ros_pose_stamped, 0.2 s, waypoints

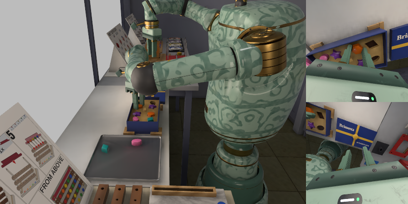R 380 -282 1072, 0 0 -100, 50 -87 0, 36. L 428 -46 913, 0 -1 -100, -53 -85 1, 31. Base. Camera 332 873 1367, 4 -90 -43, -100 -3 -1
right_pose: {position: {x: 0.3799, y: -0.2816, z: 1.0719}, orientation: {x: -0.967, y: -0.256, z: -0.003, w: 0.001}}
right_gripper: {position: 0.0358}
left_pose: {position: {x: 0.4280, y: -0.0456, z: 0.9125}, orientation: {x: 0.962, y: -0.275, z: 0.000, w: 0.004}}
left_gripper: {position: 0.0313}
base: {forward: 0.0000, left: 0.0000, turn_left: 0.000}

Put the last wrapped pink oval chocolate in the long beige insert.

right_pose: {position: {x: 0.3799, y: -0.2813, z: 1.0719}, orientation: {x: -0.967, y: -0.256, z: -0.003, w: 0.001}}
left_pose: {position: {x: 0.4283, y: -0.0456, z: 0.9178}, orientation: {x: 0.961, y: -0.275, z: 0.000, w: 0.004}}
left_gripper: {position: 0.0433}
base: {forward: -0.0001, left: 0.0000, turn_left: 0.000}
